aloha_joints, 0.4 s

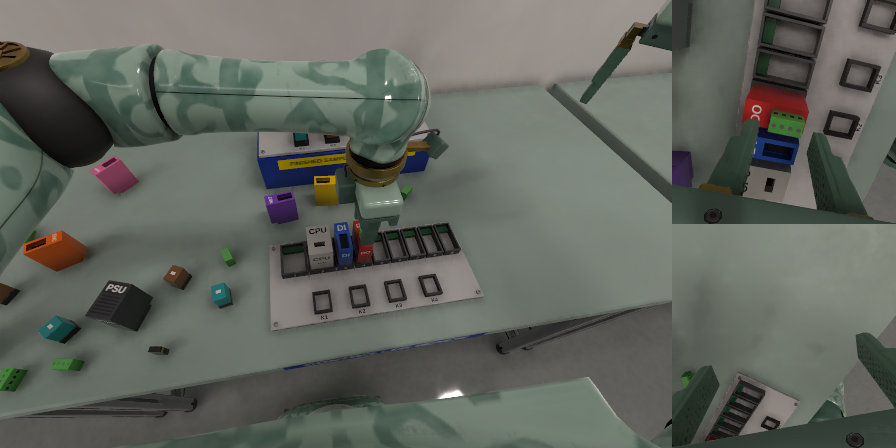R joints 125 73 -97 92 150 -137 116, 452 -470 250, 0 0 -100, -70 -71 0, 110. L joints 102 -1 -93 93 126 -106 40, 394 -83 114, 0 1 -100, -100 -3 0, 40. Torso joints 294. Base. Head -7 55. Camera 155 -9 469, 57 -7 -82, -12 -99 0
[1.779, -0.026, -1.623, 1.630, 2.200, -1.843, 0.692, 0.36, 2.173, 1.281, -1.692, 1.603, 2.613, -2.385, 2.018, 1.00, 0.294, 0.000, 0.000, 0.000, -0.121, 0.961]

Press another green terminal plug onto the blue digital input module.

[1.818, 0.223, -1.601, 1.817, 2.252, -1.879, 0.656, 0.36, 2.168, 1.282, -1.691, 1.603, 2.608, -2.380, 2.013, 1.00, 0.295, 0.000, 0.000, 0.000, -0.121, 0.961]
